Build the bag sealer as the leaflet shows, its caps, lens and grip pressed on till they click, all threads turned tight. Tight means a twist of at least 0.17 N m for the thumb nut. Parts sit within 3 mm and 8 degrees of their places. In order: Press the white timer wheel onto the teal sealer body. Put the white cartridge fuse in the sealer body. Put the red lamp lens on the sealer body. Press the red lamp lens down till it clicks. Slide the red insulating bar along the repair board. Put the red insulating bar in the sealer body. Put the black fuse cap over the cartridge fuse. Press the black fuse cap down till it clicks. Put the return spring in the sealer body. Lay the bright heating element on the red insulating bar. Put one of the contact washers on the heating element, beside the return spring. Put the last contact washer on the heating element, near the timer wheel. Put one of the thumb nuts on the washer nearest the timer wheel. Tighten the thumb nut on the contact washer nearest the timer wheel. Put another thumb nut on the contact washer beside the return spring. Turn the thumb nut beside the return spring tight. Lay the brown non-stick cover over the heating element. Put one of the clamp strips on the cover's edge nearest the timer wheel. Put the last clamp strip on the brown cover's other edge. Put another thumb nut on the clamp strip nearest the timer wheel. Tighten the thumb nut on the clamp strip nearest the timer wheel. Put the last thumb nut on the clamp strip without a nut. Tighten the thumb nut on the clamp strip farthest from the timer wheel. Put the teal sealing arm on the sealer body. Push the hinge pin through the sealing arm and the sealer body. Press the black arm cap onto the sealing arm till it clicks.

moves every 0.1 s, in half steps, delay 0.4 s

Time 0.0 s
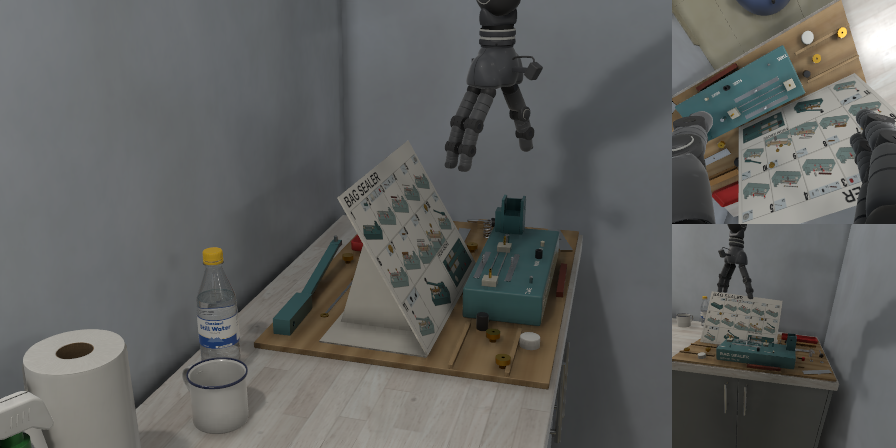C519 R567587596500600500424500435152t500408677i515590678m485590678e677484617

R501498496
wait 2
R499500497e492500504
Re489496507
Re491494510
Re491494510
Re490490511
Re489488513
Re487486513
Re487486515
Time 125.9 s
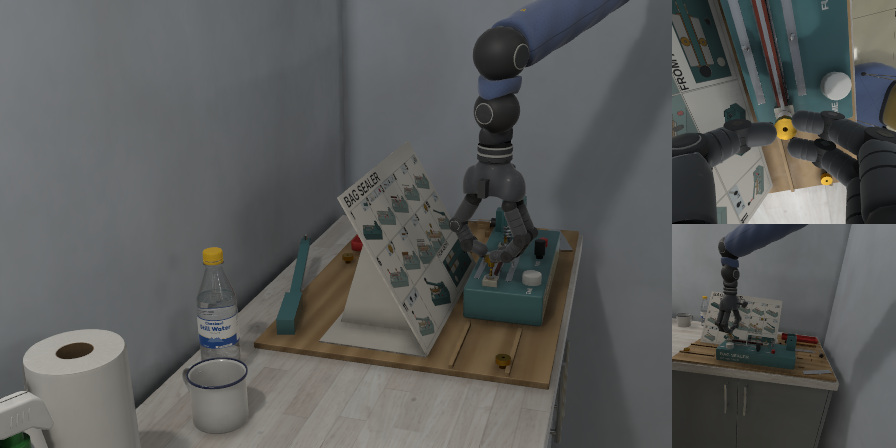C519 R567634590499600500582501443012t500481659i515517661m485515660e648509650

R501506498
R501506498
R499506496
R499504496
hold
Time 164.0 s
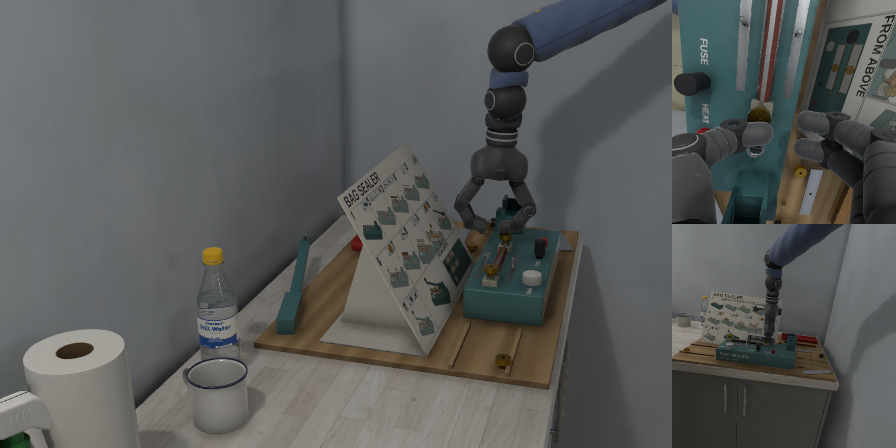C519 R576638637494600501403494522021t500478658i515522660m485522660e678509658

R487504481t500495503
hold
Rt500497503
hold
R498504499
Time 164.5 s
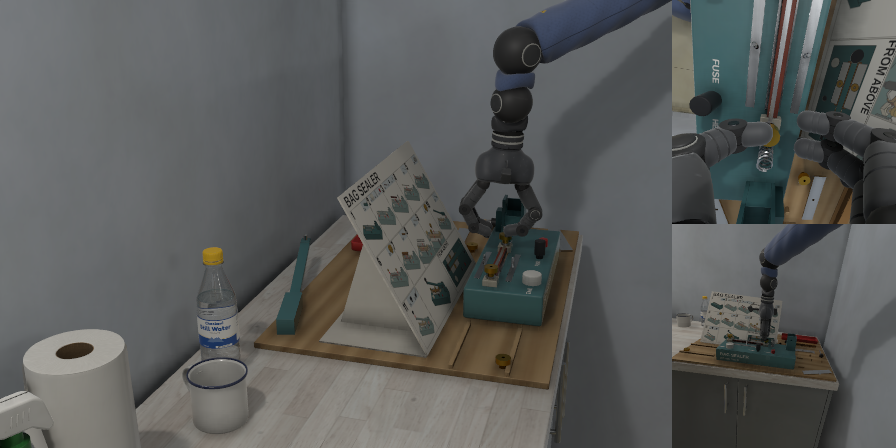C519 R577638631494600502402494521022t500477659i515522660m485522660e678509658

R485504508e490500499
R479504518t500498503
R488506530t500500502
R506508532t500501502
R526506523t500501502
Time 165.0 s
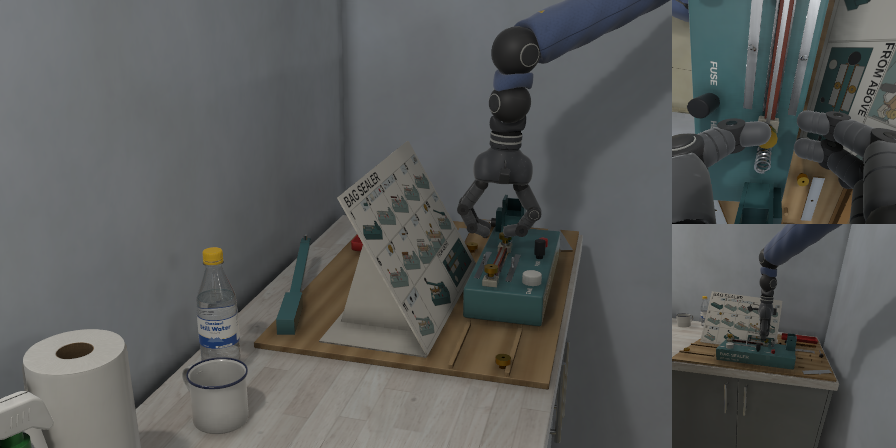C519 R576638631494600501403494521024t500475659i515522660m485522660e677509658

R534506505t500500502
R529504482
R515504467t500495503
R494502462t500494503
R478502472t500494503e472502497
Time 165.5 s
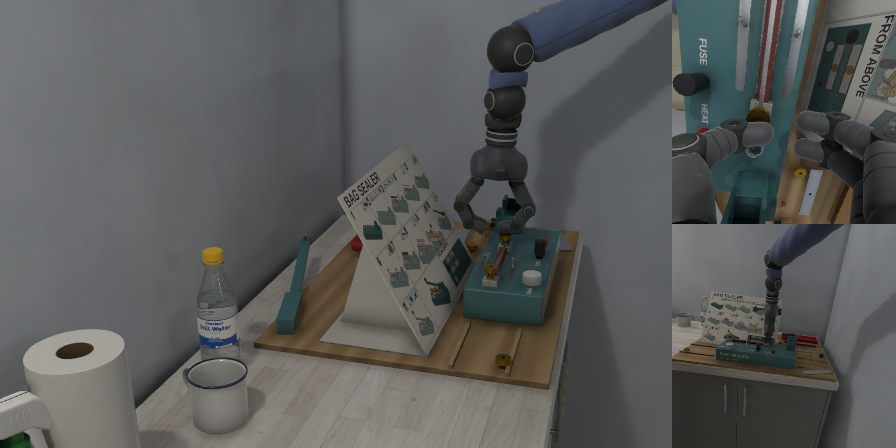C519 R575638637494600501403494522021t500478659i515522660m485522660e678509658

R472504491t500495503e472498495
R475506511
R489506528t500499502
R506506534
R526506523t500500501
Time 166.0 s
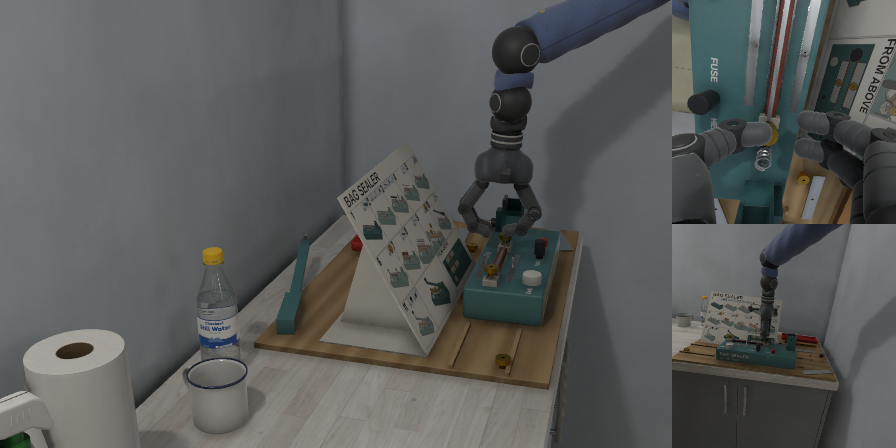C519 R576638631494600501402494521023t500476659i515522660m485522660e677509658

R534504505t500499502
R529504482
R518500470502498501500
R510496476500492500500
R506494487500486500500
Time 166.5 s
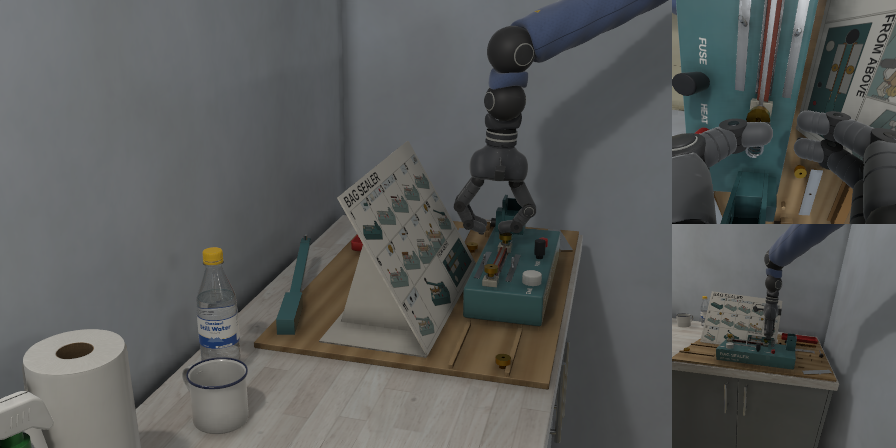C519 R576638637494600501403494522021t500478658i515522660m485522660e678509658

R504496495501482498500t500497502e500494500
R503496499499478497500t500498501
R503496499499478497500
R503498497501478498500t500500499
R503498497501478498500
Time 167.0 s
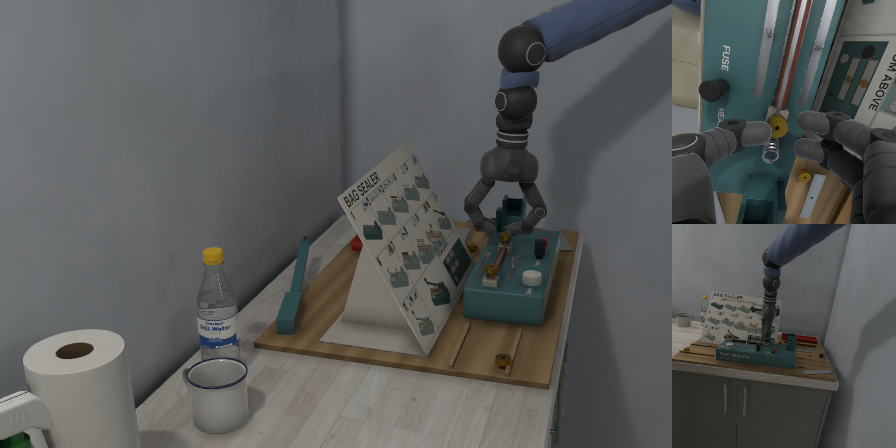C519 R580638633494600501401494516023t500476660i515522660m485522660e681509659

R503498497501478498500t500501499
R503496497501478498500t500502499
R503496497501478498500e494494498
R503498497501478498500
R503498497501478498500
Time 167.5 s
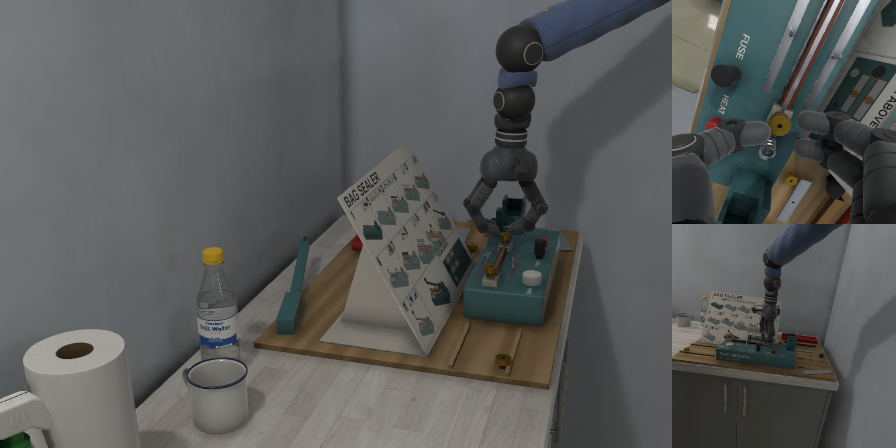C519 R581638634496600500400496493024t500475659i515522660m485522660e680508658

R503496497501478498500
R503496497501478498500
R501496496501478498500
R501498496501478498500
R503498497501478498500e489492496
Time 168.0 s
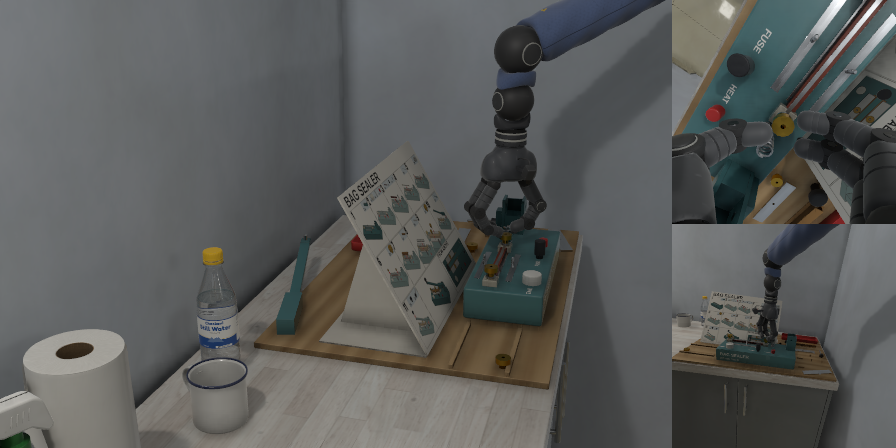C519 R581638633498600499403497474022t500477659i515522660m485522660e679506658

R503504497501482498500e490504499
R501516496503490499500e498530506
R501524496e501546509
hold
R501500498500500500500
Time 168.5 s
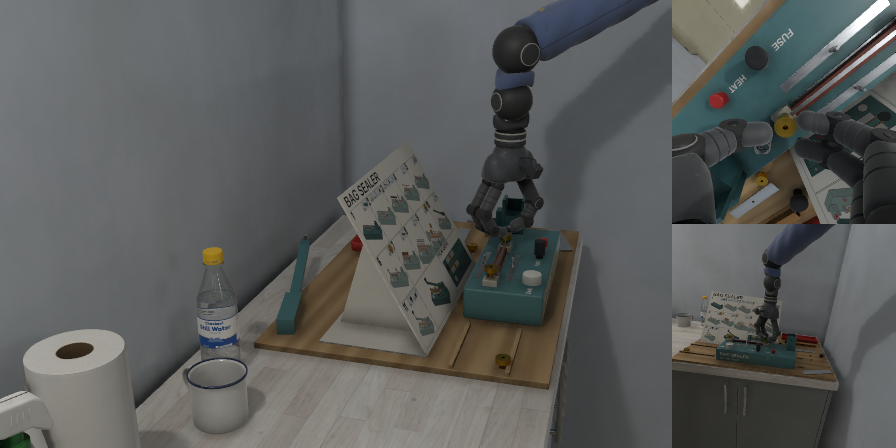C519 R582638633500600499412499453022t500477659i515522660m485522660e677504657

hold
Rt500505500i500495500m500495500
hold
Ri500495500m500495500
Rt500498499i500494499m500495500
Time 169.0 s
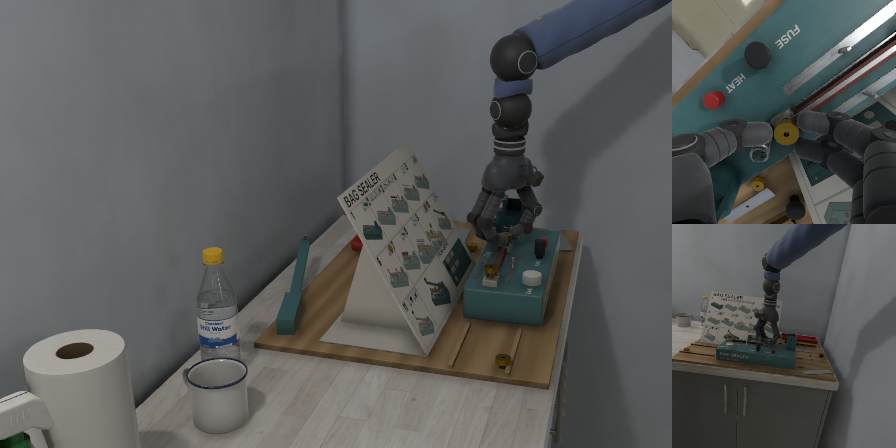C519 R582642633500600500413500451022t500477659i515522660m485522660e677510658

Rt500500499i500498499m500499500
Rt500508495i500493496m500494497
Rt500515492i500489494m500490494
Ri500489494m500490494
Ri500491495m500491495
Rt500513493i500489495m500490495
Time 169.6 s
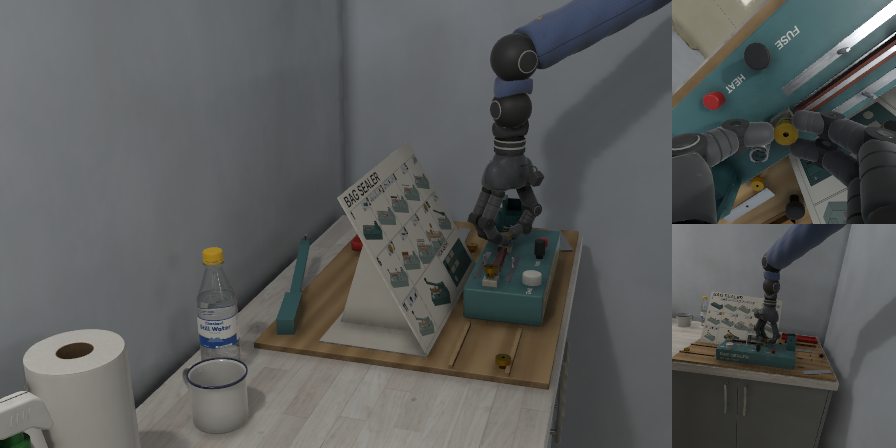C519 R582642633500600500413500451015t500479659i515517661m485516660e677510658

Rt500514492i500488494m500489494
Rt500515491m500488493
Rt500516491i500486493m500487493
R499496497500506500500i500487494m500487494
R499496496500518500500
R501496496500528500500
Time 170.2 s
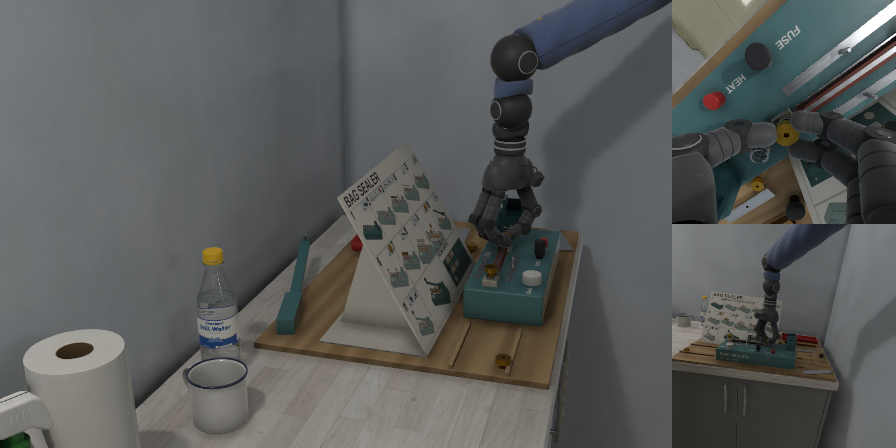C519 R582642633500600500413500450010t500482658i515515659m485515659e677510658

R501496496500532500500t500515492i500488494m500488494
R501496496500534500500t500514492
R499496496502534501500t500514493m500489495
R499496496502532501500t500513493i500489495e498504499
R499496496500532500500
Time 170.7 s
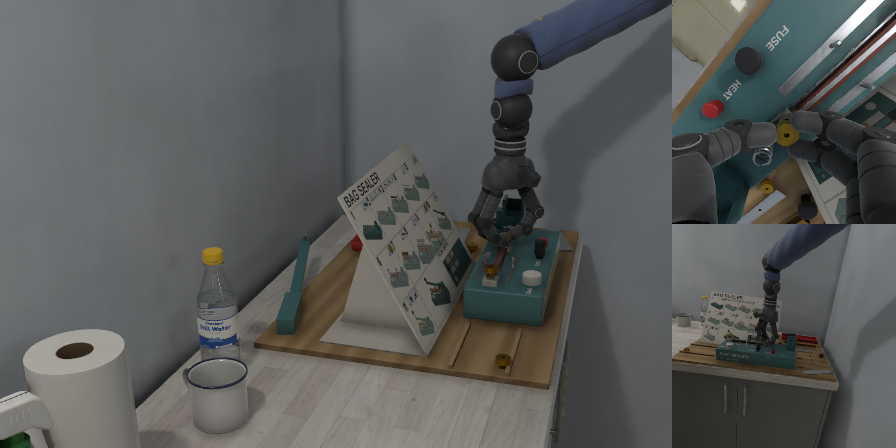C519 R582642633500600500407500464010t500482658i515515659m485515659e678511658

R499496496500534500500
R499496497500532500500
R499496497500532500500t500513493
R499496496501532498500i500490495
R499496496501532498500m500490495e496504501
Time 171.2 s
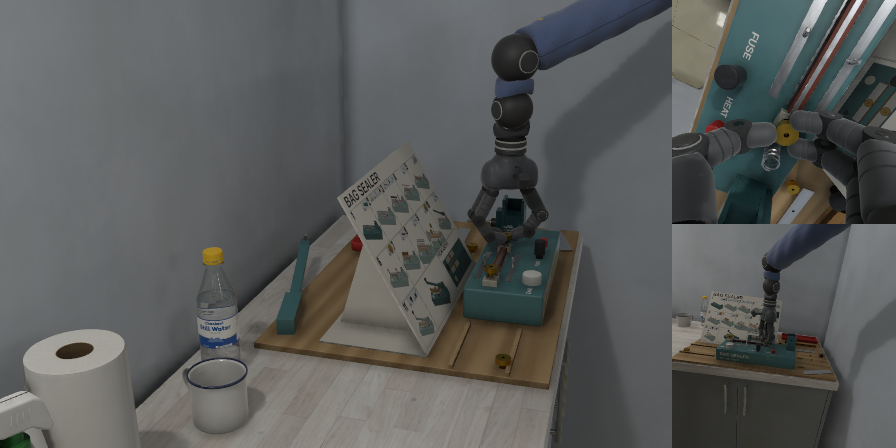C519 R582642633500600500400500494010t500482658i515515660m485515660e678512659

R499496496500534500500t500512494
R499496496502534501500
R499496497502532501500
R499496496500532500500
R499496496500532500500e500504500
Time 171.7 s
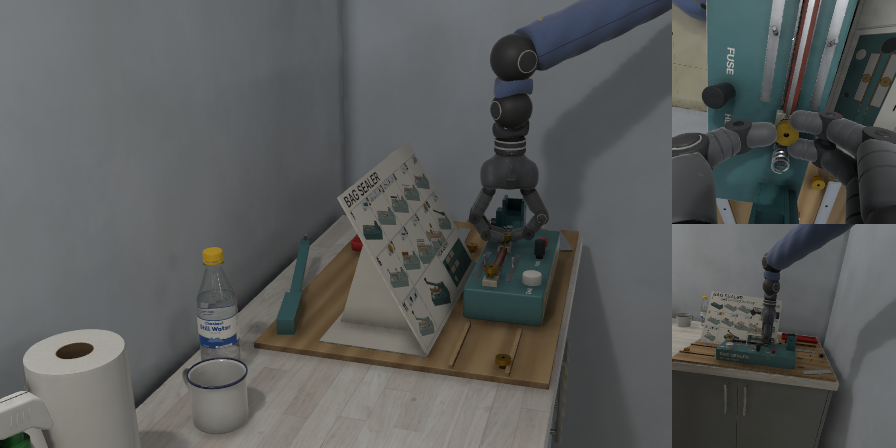C519 R582642633500600500403500524010t500482658i515515660m485515660e678514659

R499498497500528500500
R499496497500516500500
hold
hold
hold
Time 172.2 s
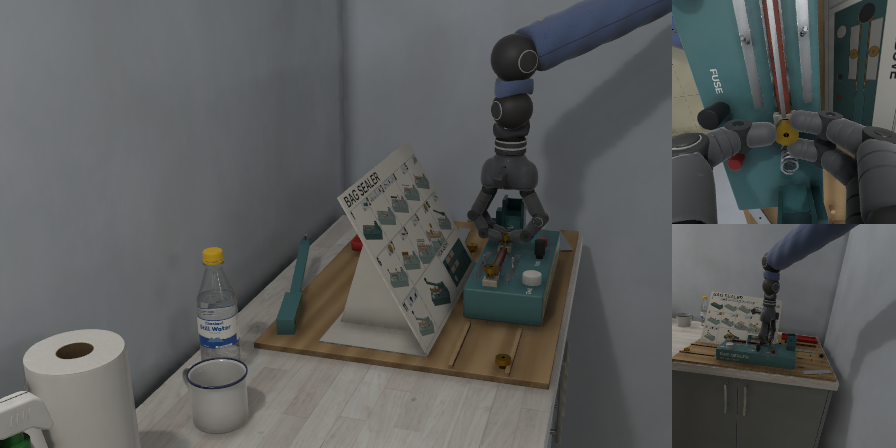C519 R582642633500600500414500551010t500482658i515515660m485515660e679515659

Rt500508496i500494497m500494496
Rt500501500i500499500m500499500
Rt500499500i500501500m500501500
Rt500498500i500502500m500502500
Rt500497499i500504499m500503499
R501498496t500497500i500504500m500504500
Rt500497499i500504500
Rm500502500
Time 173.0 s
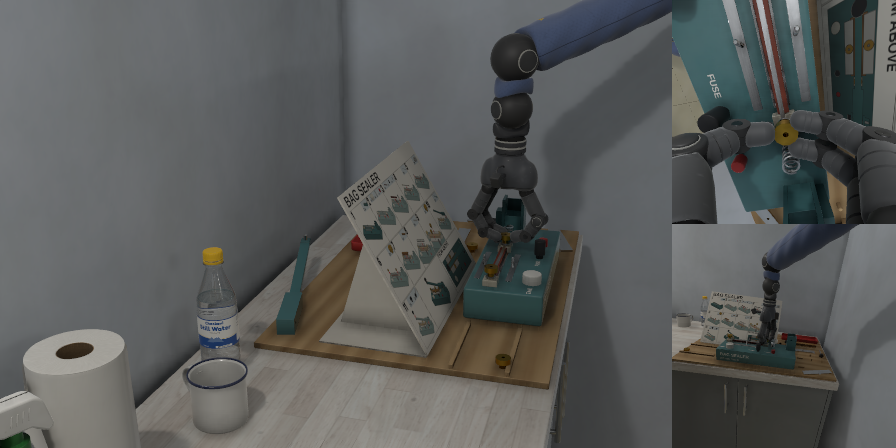C519 R582642633500600500416500555013t500480659i515515660m485516660e679515659

Rt500501500i500502500m500502500
Rt500501500
R501488498
R498468499
R491450514500498500500t500498500i500503500m500503500
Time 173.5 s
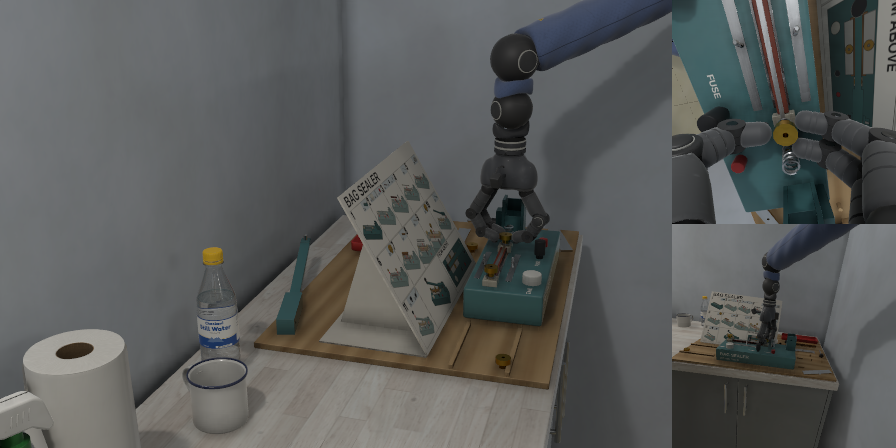C519 R582642633500600500417500555022t500476658i515520660m485520660e679516659

R475440542501494503500
R462440565503492503500m500502500e491474495
R452448581503490503500e483476494
R447458590504490506500e479480493
R446474594504490506500e473492493
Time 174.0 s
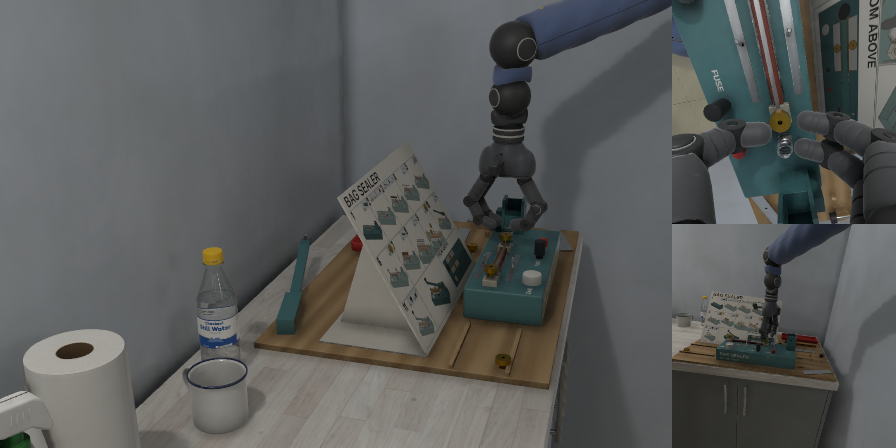C519 R581636634500600500416500555023t500476658i515522660m485522660e680513659

R446486594504490506500e468500494
R443498595504488506500e460506493
R446512594506488506500
R450532589506490506500
R454552582504492508500
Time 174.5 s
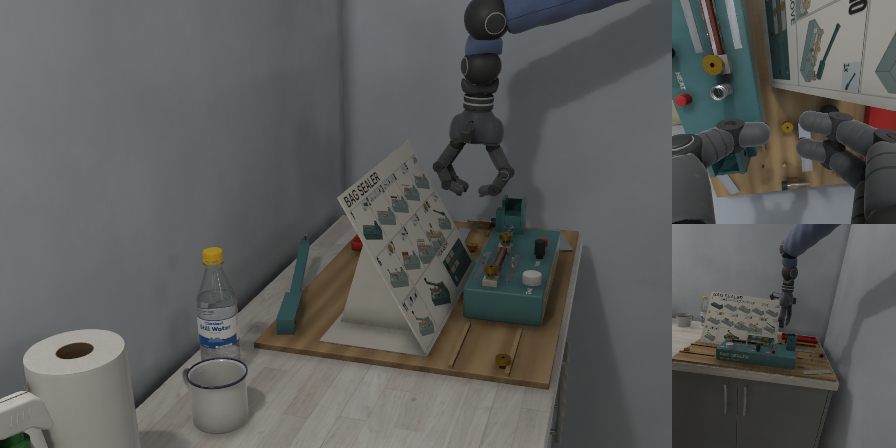C519 R566624660495600502411495546026t500475658i515524660m485524660e676507657

R457570572504492508500e446550493
R465580560504492506500e446552491
R472576546505494504500e451554490
R480564534505496504500e463550492
R486546523
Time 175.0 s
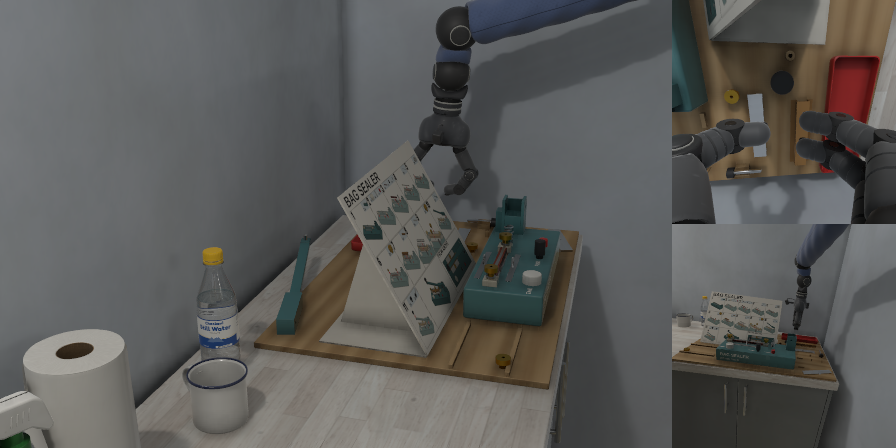C519 R552633684490599503408490537026t500475658i515524660m485524660e663512656

R494528513503498503500
R497510503
hold
hold
hold
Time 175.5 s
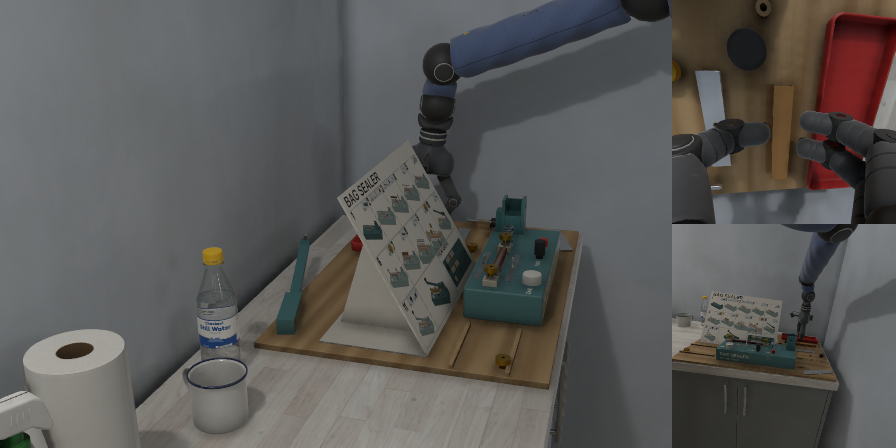C519 R546650696488599504406487533026t500475658i515524660m485524660e652523653

R501516496
R502534494
R500536494
R499526497
R501514498
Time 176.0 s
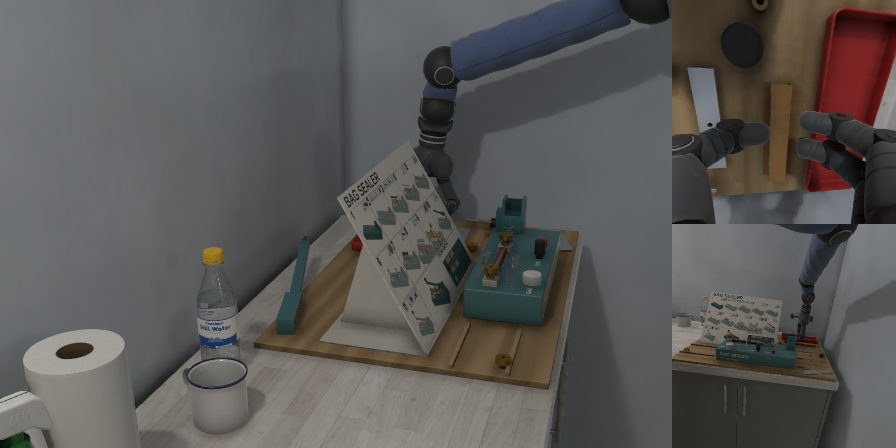C519 R545651696487599505406486532026t500475658i515524660m485524660e652524653

hold
hold
Rt500505500i500496500m500496500
Rt500506500i500495500m500495500
Ri500495500m500495500
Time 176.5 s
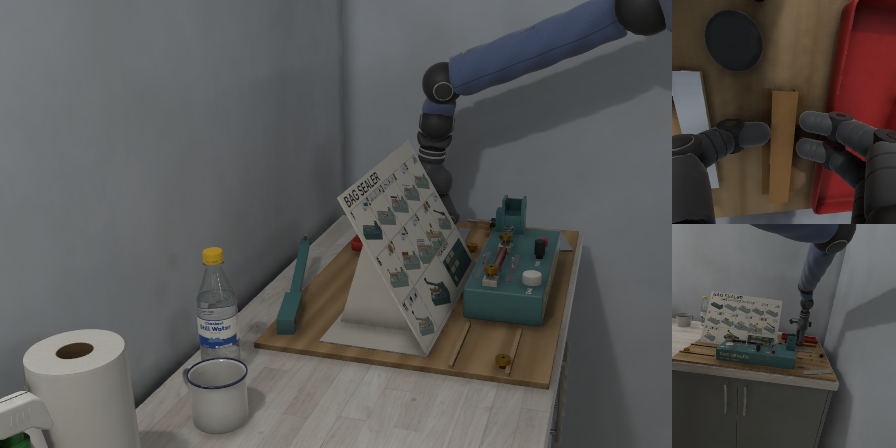C519 R545660696487599505406486532026t500475658i515524660m485524660e650529653

Rt500503500i500495500m500495500
Rt500498500i500499500m500499500
Rt500500499i500498499m500498499
Rt500502498i500498498m500498498
hold
Rt500504499i500497499m500497499
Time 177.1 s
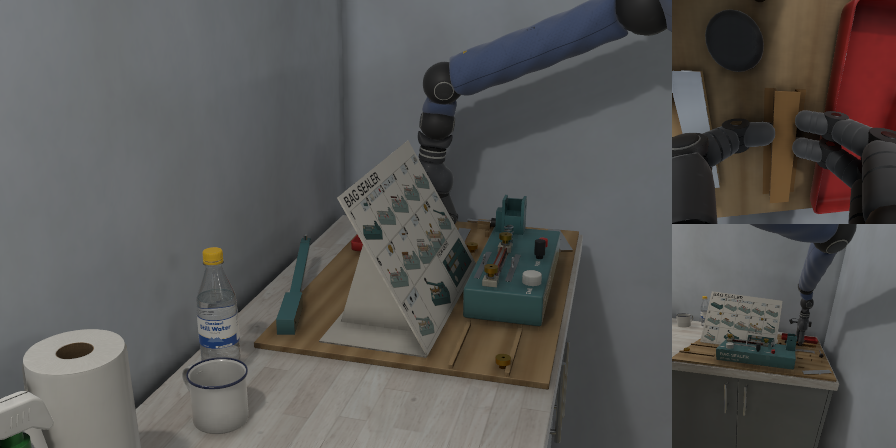C519 R545659696487599505406486532018t500479659i515520661m485520661e651529653

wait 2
R506476494t500503499m500496498
R512452489e513476504
R527428475e537456510
R544416462e556450514
R554406457498500499500
R555404455
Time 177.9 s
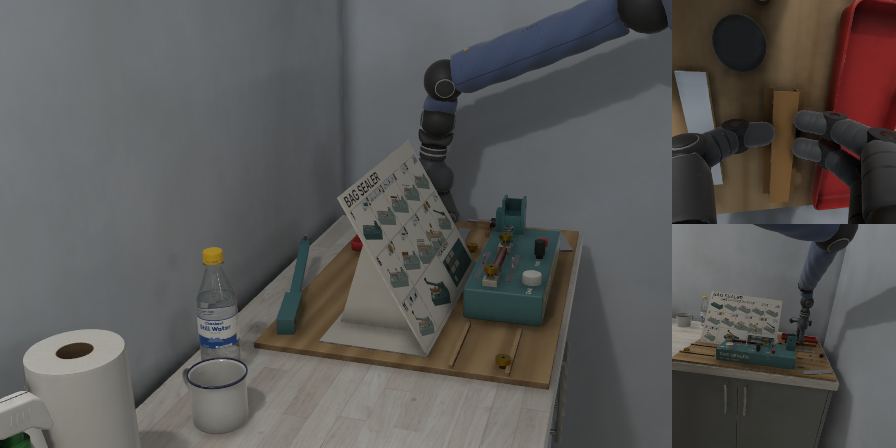C519 R546657696487599505406486532017t500479658i515519661m485519660e652529653

R554406452
R555408449e561458506
R553418435e562462504
R552432420e558470502
R546452406
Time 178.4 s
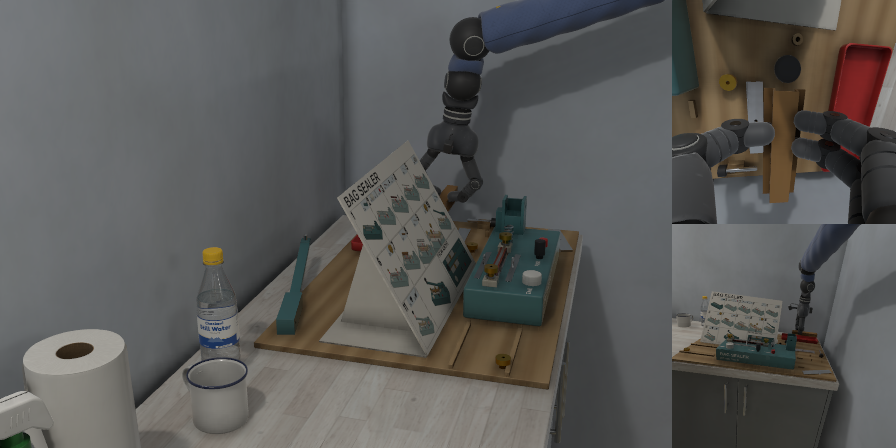C519 R558634686486599505406485532017t500479659i515519660m485519660e670515657

R541470396
R534486389
R532496384e515498501
R526504382e504496499
R522510383
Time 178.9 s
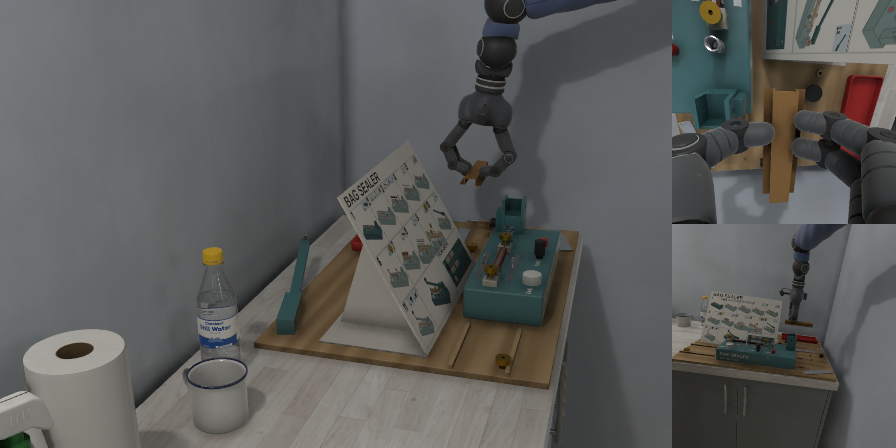C519 R571617669486599505406485532017t500479659i515519660m485519660e688505659

R509520385
R497532387e454512500
R485546394e436512496
R474550401
R474550413500500500500
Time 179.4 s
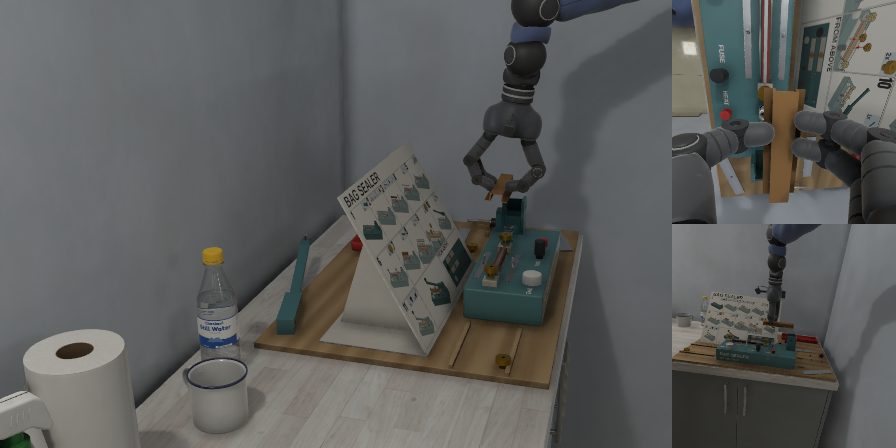C519 R579617636486599505406485532017t500479659i515519660m485519660e692504659

R478542427
R484532446
R489518463e468510494
R496506482
R499500491
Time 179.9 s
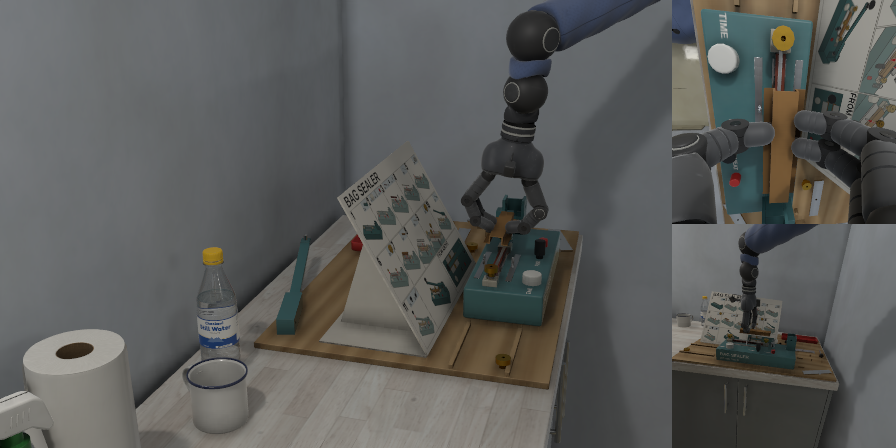C519 R574630610487599505406486532017t500479659i515519660m485519660e674508657

hold
hold
R501498498
R501502498
R501506496
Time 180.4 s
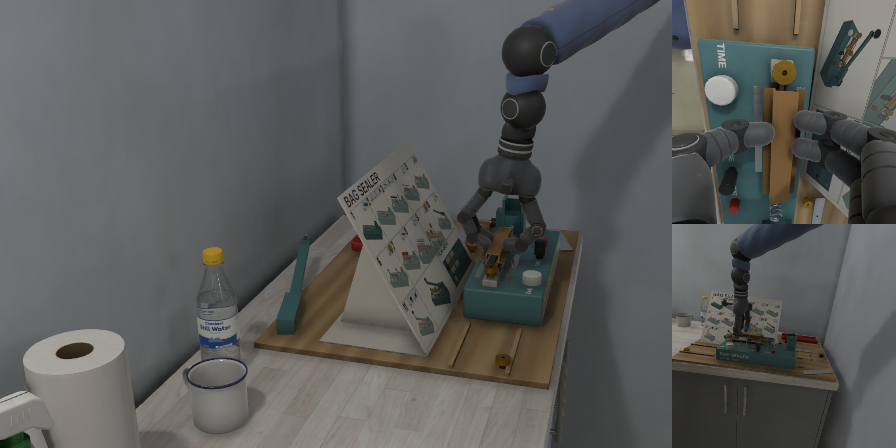C519 R572634604487599505406486532017t500479659i515519660m485519660e666510656

R501508496
R501508496
R501508496
R501508496
R501508498
R501508498
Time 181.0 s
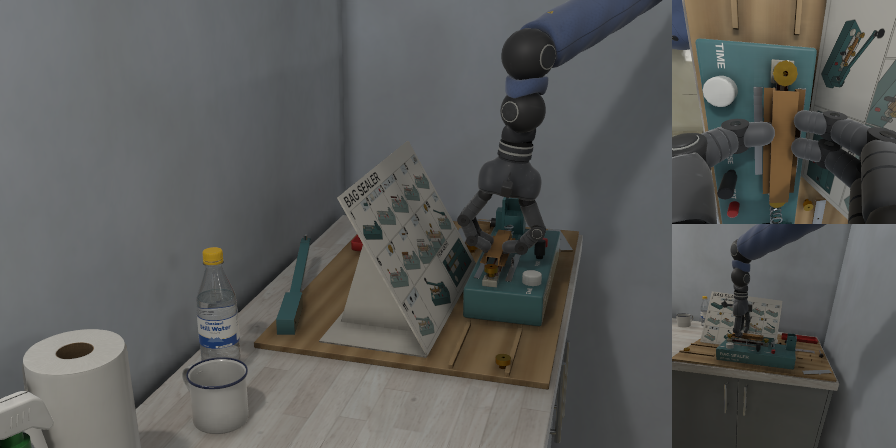C519 R572636604487599505406486532017t500479659i515519660m485519660e666511656

R501508498
R501508496
R501508496
R501508496
R501508498
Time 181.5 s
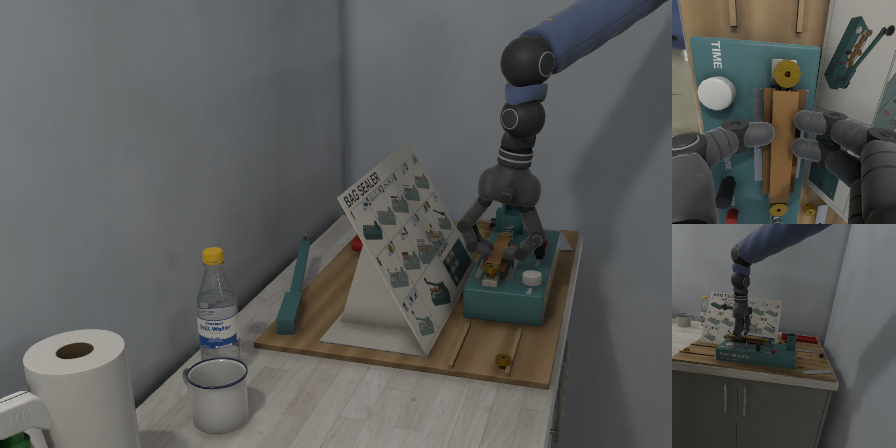C519 R572639604487599505406486532017t500479659i515519660m485519660e665513656

R501508498
R501508496m500498499
R499504496t500501499i500499499m500499499
Rt500499500i500501500m500501500
Rt500498500i500502500m500502500
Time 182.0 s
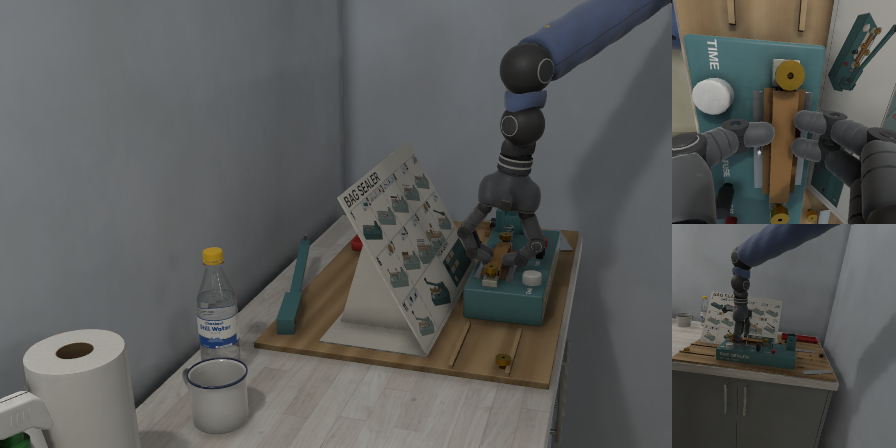C519 R572642604487599505406486532017t500479659i515519660m485519660e664515656

Rt500496500i500504500m500504500
Rt500497500
hold
hold
hold
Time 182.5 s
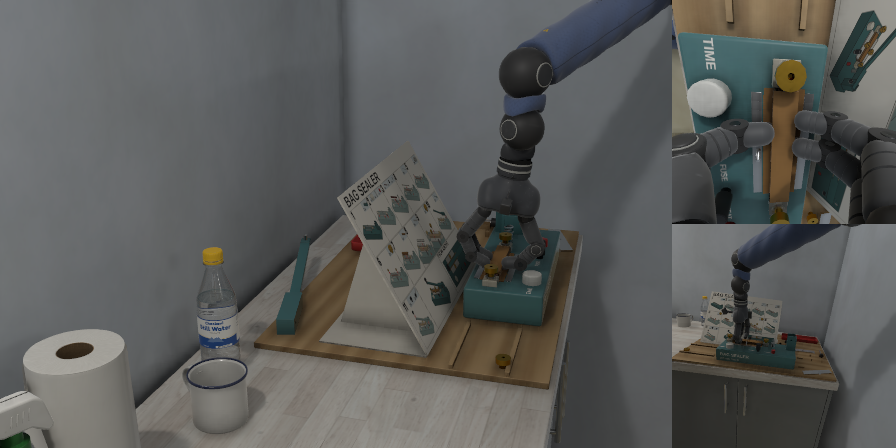C519 R572644604487599505406486532019t500478658i515520660m485520660e664516656

hold
R502476501e510488501
R502454507t500498501i500502500m500502500e518476502
R498436531501498498500e532468504
R497432560499498496500t500498500e542468506
R496430581497500495500e549470506
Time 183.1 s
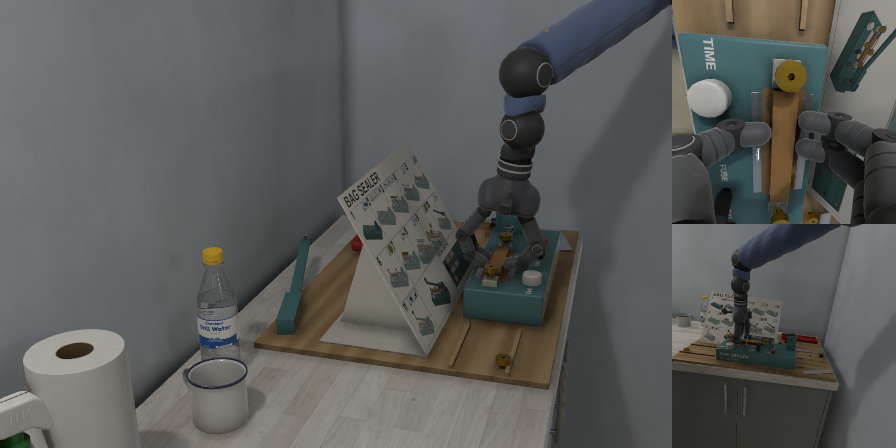C519 R572643604487599505406486532025t500476658i515523660m485523660e664516656

R496436589e545474504
R496448596499500496500e533482502
R493460603500500494500e523486501
R495476606500500494500e515494501
R494486608499500496500e508500501
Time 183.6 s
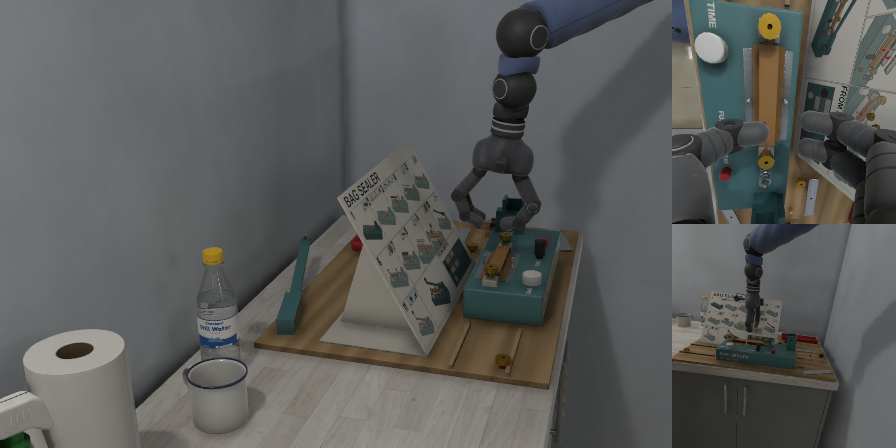C519 R571627618489599503406488532029t500473659i515525661m485525660e673507657

R496496608499500496500e497506501
R496502608501500496500e489508501
R497518606501500496500e479514499
R496534602501498496500e471520499
R496554589501498496500
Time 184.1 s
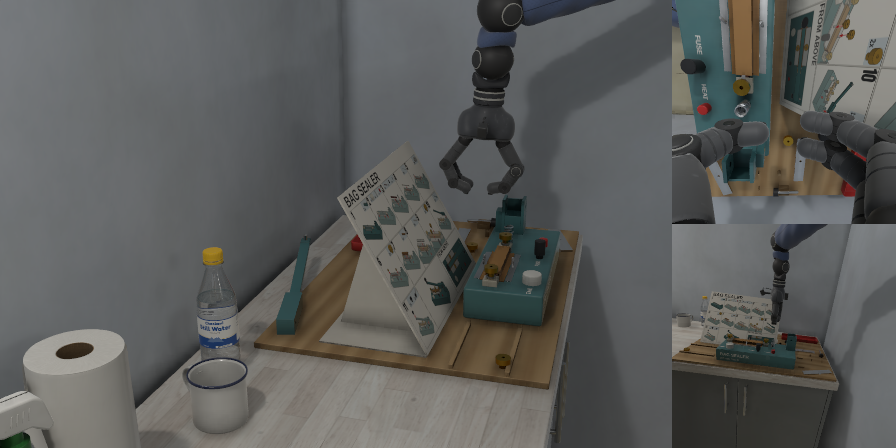C519 R569620648493600501405493531029t500473659i515525661m485525660e679503657

R495570578501500496500
R497584566
R498588558503500499500
R499582548503500499500e455552496
R498570539503500499500e456544494
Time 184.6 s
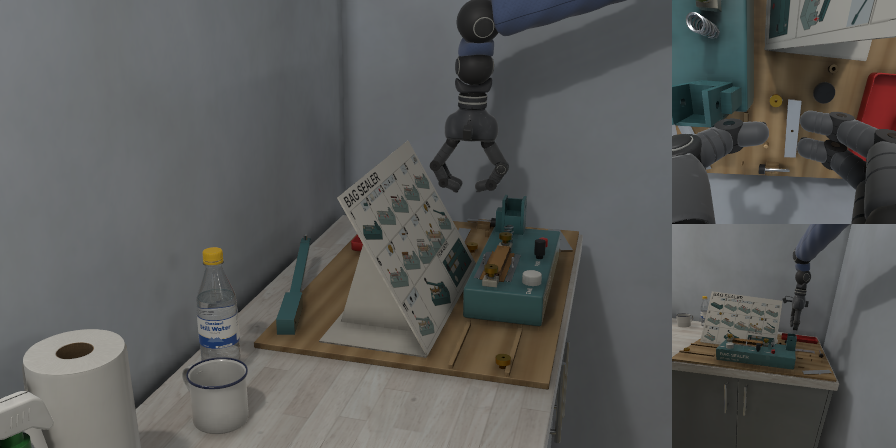C519 R568629676498600499405498531029t500473659i515525661m485525660e674507657

R498550527e466532493
R501532517e476528496
R502514507
R500500500502500501500
hold
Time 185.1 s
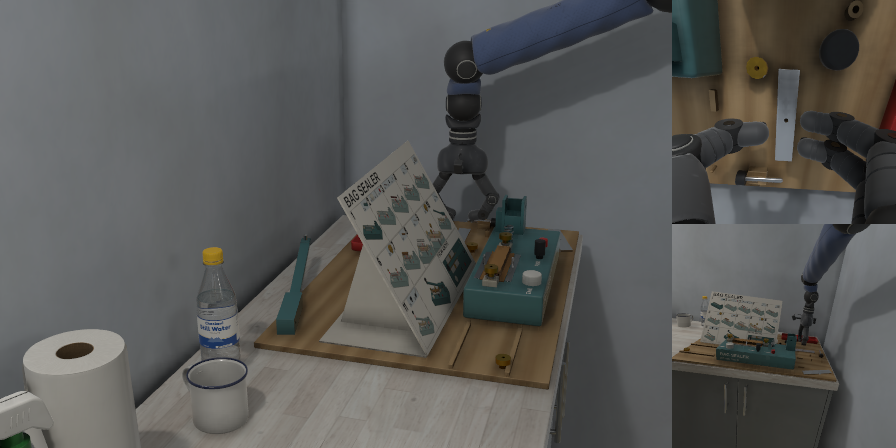C519 R568651691500600499405501531029t500473659i515525661m485525660e663519656

hold
R497512495
R497530495
R499534496
R501526498
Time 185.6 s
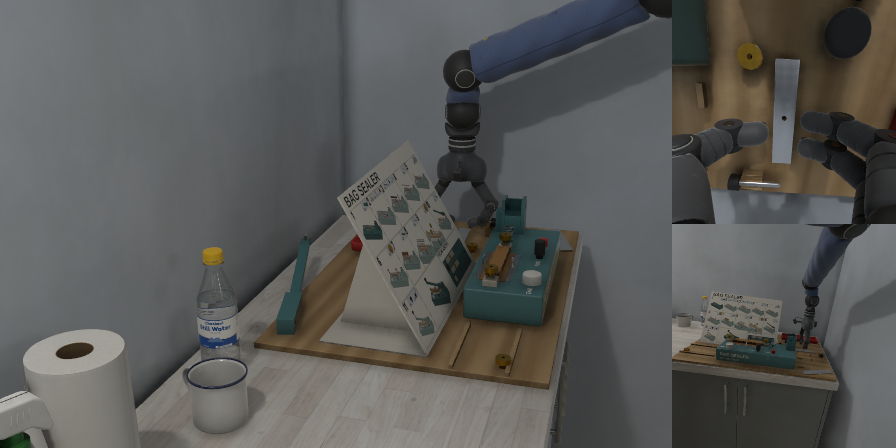C519 R568654693500600500405500531029t500473659i515525661m485525660e661522656

R501512498
hold
hold
Rt500505500i500495500m500495500
Rt500506500
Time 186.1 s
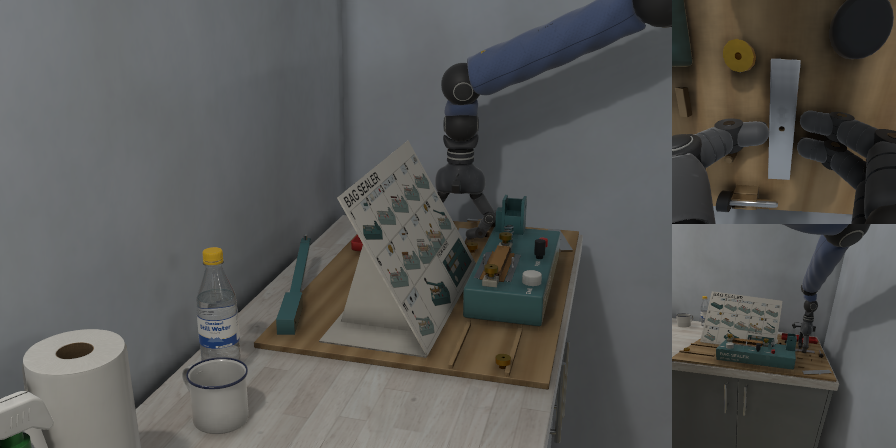C519 R567661692500600500405500531029t500473659i515525661m485525660e659526656

Ri500494500m500495500
Rt500503500i500495500m500495500
R501496496t500498499i500499499m500499499
Rt500501498i500498498m500498498
Rt500504497i500497498m500497498
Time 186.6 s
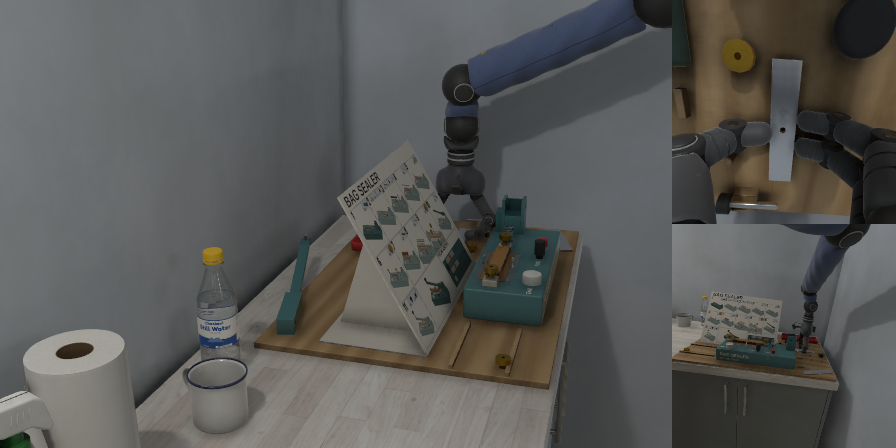C519 R567662692500600500405500531021t500478659i515521661m485521660e659527656

Ri500496498m500496498
Rt500505498
Rt500506498i500495498m500495498
hold
Ri500494498
Rt500506497
R501494496
